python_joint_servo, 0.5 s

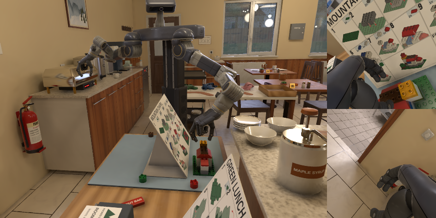R joints 93 83 -69 128 60 -100 69, 357 -396 360, 0 0 -100, 72 -69 0, 42, tips 14 18 124, 23 75 125, 6 75 125, -10 40 66, -21 39 60. L joints 86 64 -78 55 99 -81 -87, 405 527 147, 0 0 -100, -65 76 0, 45, tips 15 -16 124, 24 -77 125, 7 -76 125, -10 -42 61, -22 -40 55. Torso joints 688. Base. Camera 1193 949 548, -75 -60 -29, -62 78 -3
right.servo_j([1.629, 1.442, -1.210, 2.236, 1.055, -1.744, 1.198])
right.gripper.move(0.042)
right.move_thumb(0.014, 0.018, 0.124)
right.move_index(0.023, 0.075, 0.125)
right.move_middle(0.006, 0.075, 0.125)
right.move_ring(-0.010, 0.040, 0.066)
right.move_little(-0.021, 0.039, 0.060)
left.servo_j([1.504, 1.115, -1.358, 0.967, 1.731, -1.407, -1.512])
left.gripper.move(0.045)
left.move_thumb(0.015, -0.016, 0.124)
left.move_index(0.024, -0.077, 0.125)
left.move_middle(0.007, -0.076, 0.125)
left.move_ring(-0.010, -0.042, 0.061)
left.move_little(-0.022, -0.040, 0.055)
torso.move(0.688)
base.move(0.000, 0.000, 0.000)

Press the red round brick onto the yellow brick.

right.servo_j([1.631, 1.439, -1.214, 2.238, 1.051, -1.742, 1.198])
right.gripper.move(0.043)
right.move_thumb(0.014, 0.019, 0.124)
right.move_index(0.023, 0.076, 0.125)
left.servo_j([1.335, 1.126, -1.320, 0.855, 1.665, -1.133, -1.150])
left.move_thumb(0.015, -0.017, 0.124)
left.move_middle(0.007, -0.077, 0.125)
left.move_ring(-0.010, -0.041, 0.065)
left.move_little(-0.021, -0.039, 0.059)
torso.move(0.690)
